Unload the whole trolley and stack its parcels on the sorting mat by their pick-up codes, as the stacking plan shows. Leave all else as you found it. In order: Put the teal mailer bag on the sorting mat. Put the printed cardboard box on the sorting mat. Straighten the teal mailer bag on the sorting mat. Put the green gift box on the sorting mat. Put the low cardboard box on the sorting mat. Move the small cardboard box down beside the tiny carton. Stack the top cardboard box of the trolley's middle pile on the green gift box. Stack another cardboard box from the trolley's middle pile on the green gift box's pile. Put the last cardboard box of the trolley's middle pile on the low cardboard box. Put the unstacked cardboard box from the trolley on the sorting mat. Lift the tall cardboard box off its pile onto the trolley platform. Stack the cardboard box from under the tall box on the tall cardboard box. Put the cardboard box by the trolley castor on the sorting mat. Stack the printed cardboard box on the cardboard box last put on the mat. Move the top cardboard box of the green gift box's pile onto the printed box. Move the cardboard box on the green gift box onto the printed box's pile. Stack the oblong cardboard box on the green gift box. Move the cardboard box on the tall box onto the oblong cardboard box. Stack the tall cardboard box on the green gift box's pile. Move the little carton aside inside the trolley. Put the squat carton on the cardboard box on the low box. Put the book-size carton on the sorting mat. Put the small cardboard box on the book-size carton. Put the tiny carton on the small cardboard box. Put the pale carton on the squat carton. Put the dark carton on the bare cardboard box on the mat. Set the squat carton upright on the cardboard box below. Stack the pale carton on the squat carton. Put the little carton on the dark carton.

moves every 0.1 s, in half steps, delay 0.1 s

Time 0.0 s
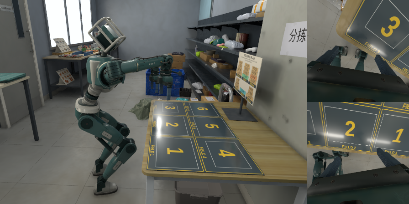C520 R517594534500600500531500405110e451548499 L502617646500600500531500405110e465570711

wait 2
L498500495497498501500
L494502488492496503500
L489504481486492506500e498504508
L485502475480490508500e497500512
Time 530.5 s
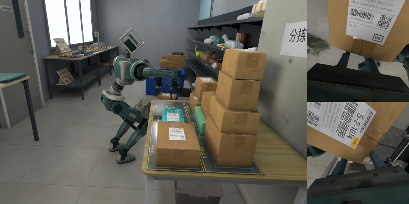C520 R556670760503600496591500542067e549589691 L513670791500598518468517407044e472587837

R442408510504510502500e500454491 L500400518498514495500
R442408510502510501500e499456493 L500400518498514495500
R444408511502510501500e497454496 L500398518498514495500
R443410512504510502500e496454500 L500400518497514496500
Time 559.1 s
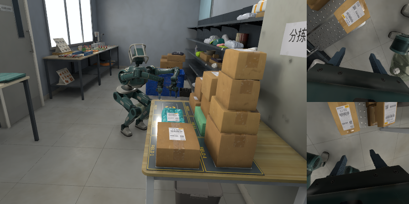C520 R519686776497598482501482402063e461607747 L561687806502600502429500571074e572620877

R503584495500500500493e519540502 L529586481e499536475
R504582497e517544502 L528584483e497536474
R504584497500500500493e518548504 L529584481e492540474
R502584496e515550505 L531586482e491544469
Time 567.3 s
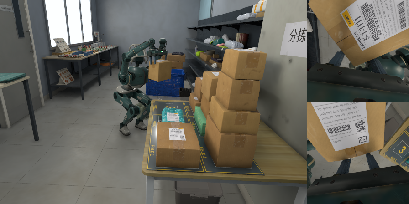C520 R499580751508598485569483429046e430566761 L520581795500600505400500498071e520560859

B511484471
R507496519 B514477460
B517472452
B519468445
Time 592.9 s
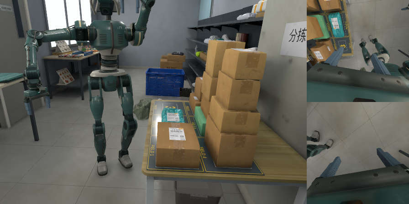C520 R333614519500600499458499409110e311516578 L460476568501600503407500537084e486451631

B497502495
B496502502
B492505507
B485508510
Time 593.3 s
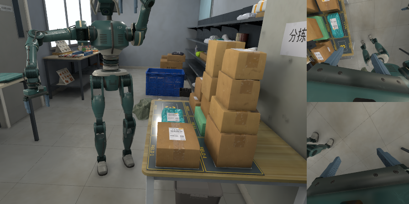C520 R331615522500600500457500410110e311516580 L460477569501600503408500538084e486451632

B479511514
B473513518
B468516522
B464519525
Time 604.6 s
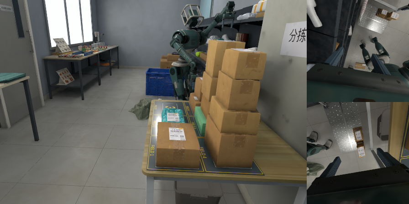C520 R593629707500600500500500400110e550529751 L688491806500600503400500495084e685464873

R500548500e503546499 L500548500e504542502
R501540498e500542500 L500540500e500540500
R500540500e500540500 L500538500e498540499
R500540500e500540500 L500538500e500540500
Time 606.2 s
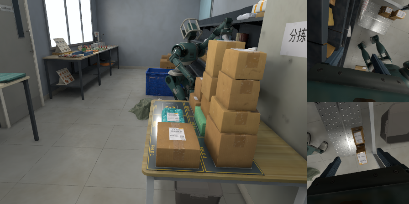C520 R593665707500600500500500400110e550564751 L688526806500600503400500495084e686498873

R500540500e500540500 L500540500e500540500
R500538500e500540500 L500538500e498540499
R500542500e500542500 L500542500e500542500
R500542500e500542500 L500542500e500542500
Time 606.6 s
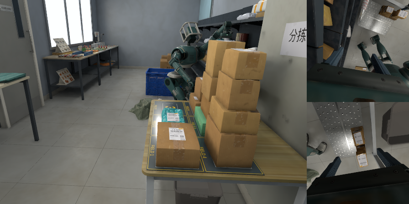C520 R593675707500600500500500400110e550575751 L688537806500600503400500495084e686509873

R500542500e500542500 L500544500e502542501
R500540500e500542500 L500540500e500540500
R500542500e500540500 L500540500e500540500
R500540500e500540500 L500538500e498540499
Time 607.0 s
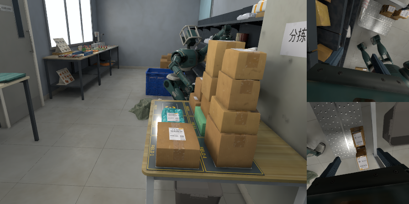C520 R593683707500600500500500400110e550582751 L688545806500600503400500495084e686516873

R500538500e500540500 L500540500e500540500
R500538500e500540500 L500540500e500540500
R500540500e500540500 L500540500e500540500
R500540500e500540500 L500538500e500540500
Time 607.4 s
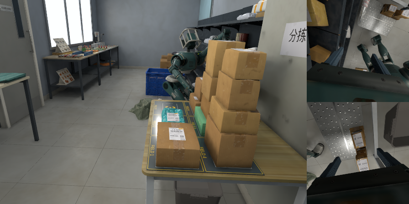C520 R593693707500600500500500400110e550593751 L688554806500600503400500495084e686527873

R500540500e500540500 L500540500e500540500
R500542500e500542500 L500542500e500542500
R500540500e500540500 L500542500e500540500
R500540500e500540500 L500540500e500540500
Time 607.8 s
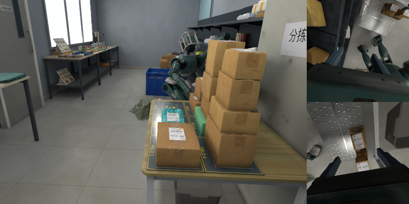C520 R593702707500600500500500400110e550602751 L688563806500600503400500495084e686536873

R500538500e500540500 L500538500e500540500
R500540500e500540500 L500538500e500540500
R500538500e500538500 L500538500e498540499
R500532500e497536501 L500532500e495538497
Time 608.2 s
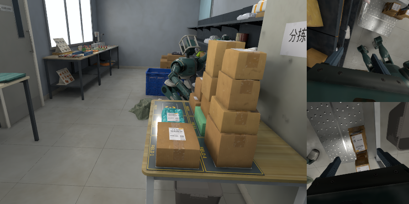C520 R593709707500600500500500400110e550609751 L688571806500600503400500495084e686543873

R500524500e496530500 L500526500e493536497
R500518500e497522501 L500518500e496524498
R500512500e500514500 L500512500e500512500
R498508499 Le502506501
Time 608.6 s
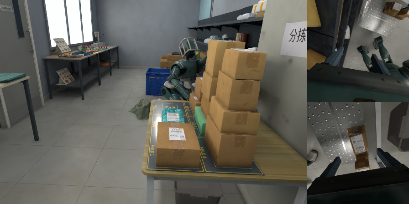C520 R593714707500600500500500400110e549615751 L688576806500600503400500495084e685550873

L500504500
hold
hold
hold
R500508500e500506500 L500508500e498506499
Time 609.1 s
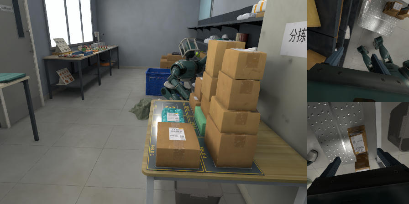C520 R593715707500600500500500400110e549616752 L688576806500600503400500495084e685551873

R500522500e500520500 L500522500e498522499
R500538500e500536500 L500538500e500536500
R500550500e503546499 L500550500e504544502
R500556500e504552500 L500556500e506546505
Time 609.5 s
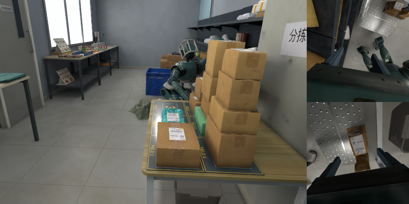C520 R593721707500600500500500400110e550620751 L688582806500600503400500495084e685555873

R500548500e502548501 L500550500e504544502
R502542501e500542500 L500542500e502542501
R502538501e500538500 L500538500e498540499
R500530500e496534500 L500530500e494540495
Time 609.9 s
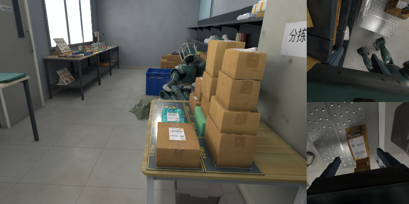C520 R593732707500600500500500400110e550633751 L688594806500600503400500495084e686567873

Re496520500 Le494524495
R500502500
R500500500 L500500500
hold
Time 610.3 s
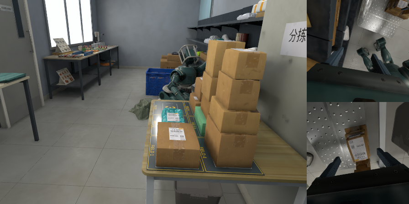C520 R593734707500600500500500400110e549635752 L688595806500600503400500495084e685570873

hold
R496516503500498500500
R494532504500496500500
R491548505500494500500
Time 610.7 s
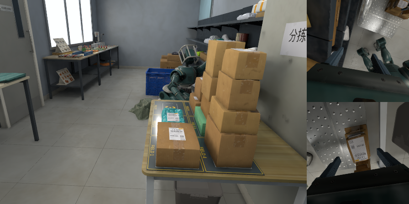C520 R592736708500600500501500400110e550636751 L688596806500600503400500495084e685570873

R491560505500492500500
R491568505500494500500
R495568502500496500500
R497554501
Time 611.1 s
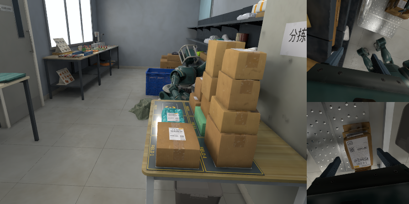C520 R590751709500600500506500400110e555645752 L688596806500600503400500495084e685570873

R500540500
R500526500
R500514500
R501506498
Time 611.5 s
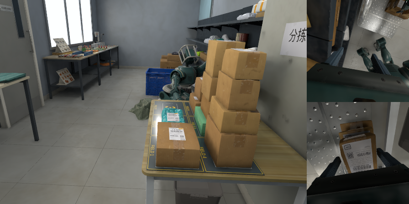C520 R590758709500600500506500400110e558650753 L688596806500600503400500495084e685570873

hold
R500500500
hold
R500500500500500500493
hold
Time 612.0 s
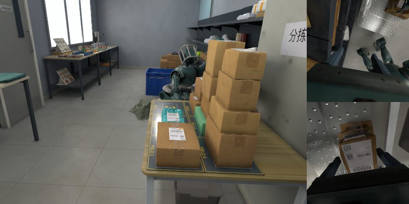C520 R590758709500600500506500400109e558651753 L688596806500600503400500495084e685570873

R500500500500500500493
hold
R500500500500500500493
hold
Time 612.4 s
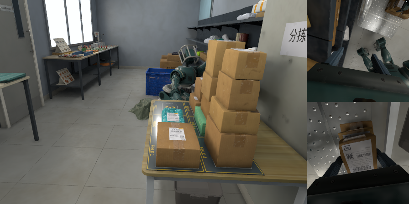C520 R590758709500600500506500400097e558651753 L688596806500600503400500495084e685570873

R500500500500500500493
hold
R500500500500500500493
hold
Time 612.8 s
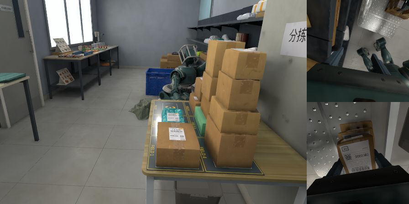C520 R590758709500600500506500400080e558651753 L688596806500600503400500495084e685570873

R500500500500500500493
hold
hold
R499494502500500500504
R499486502e495480496
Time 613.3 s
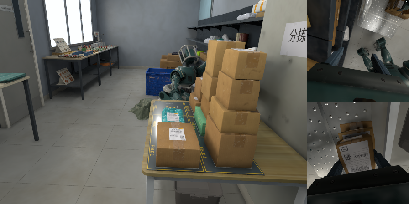C520 R590758709500600500506500400080e558650753 L688596806500600503400500495084e685570873

R505476507
R514470518
R525476536
R535486552500502500500
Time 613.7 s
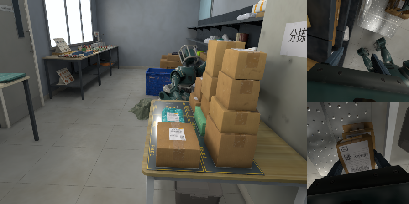C520 R592753711500600500506500400080e556644752 L688596806500600503400500495084e685570873

R546500566500504500500e499498497
R554512577e512504499
R558520583502502501500
R558520581502504501500
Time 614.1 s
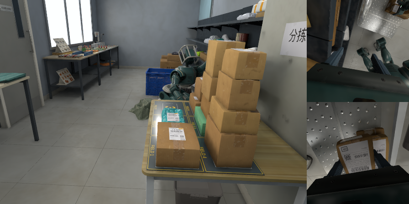C520 R601753724500600499504499400080e556643751 L688596805500600503400500495084e685570873

R556520582e530522501
R558518581500504500500e534524503
R558520581
R558520581500504500500
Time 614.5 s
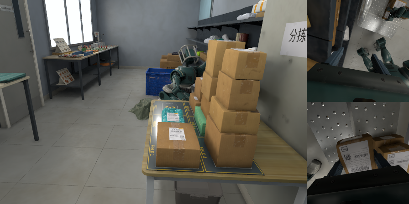C520 R614758743500600500502500400080e564647752 L688596806500600503400500495084e685570873

R558520583
R557520581500502500500
R556522578500504500500
R555524575e561530521
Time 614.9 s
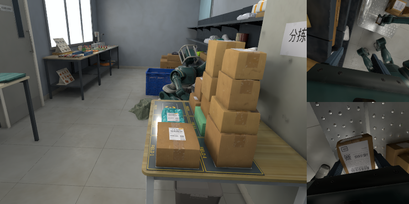C520 R629763763500600500499500400080e578655755 L688596806500600503400500495084e685570873

R543532558e551530522
R531544542498502499500e542536527
R519556525e533542529
R510564511e526544533
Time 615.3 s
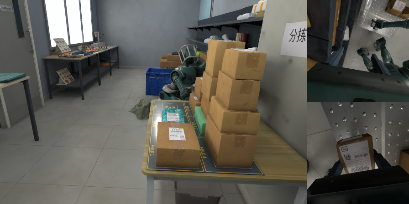C520 R637771775500600499497499400080e588663761 L688596805500600503400500495084e685570873

R503566504e519544534
R503562499501500498500e517542533
R501552498
R501542498
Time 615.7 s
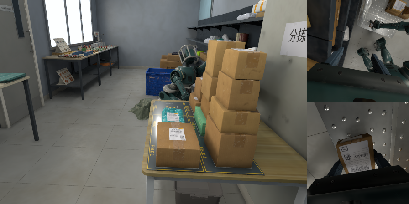C520 R638786776500600500497500400080e592672768 L688596806500600503400500495084e685570873

R501532498
R500524500
R500516500
R500510500
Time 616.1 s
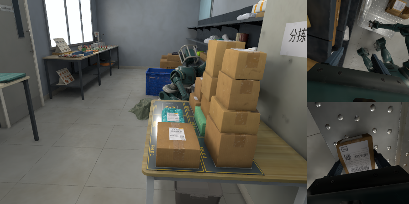C520 R638792776501600500497500400080e593677772 L688596806500600503400500495084e685570873

hold
R498504499
hold
hold
R500500500500500500500
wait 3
R500500500500500500530
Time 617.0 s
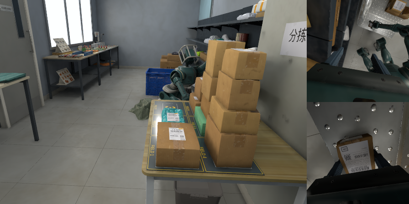C520 R638793776501600500497500400080e593677772 L688596806500600503400500495084e685570873

hold
hold
hold
hold
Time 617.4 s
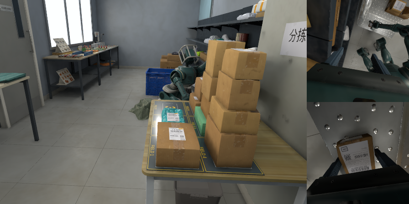C520 R638793776501600500497500400101e593677772 L688596806500600503400500495084e685570873

hold
R500496500
R498486499
R496470498499500502500
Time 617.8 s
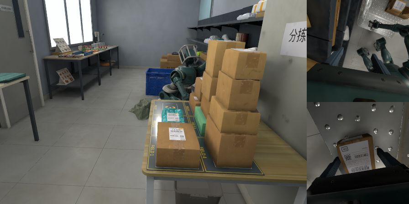C520 R638792776501600500497500400110e593676771 L688596806500600503400500495084e685570873

R496450498
R494436495
R488432483
R478434472e467446458
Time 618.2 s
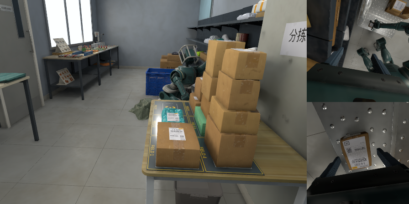C520 R637781774500600499497499400110e588667763 L688596806500600503400500495084e685570873

R469440458
R462446446
R460452441
R457452437
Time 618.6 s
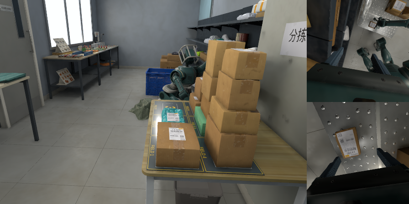C520 R631769766500600499497499400110e581658757 L688596806500600503400500495084e685570873

R454454438
R458456440e450460485
R462460444e459464489
R469468454e463472493
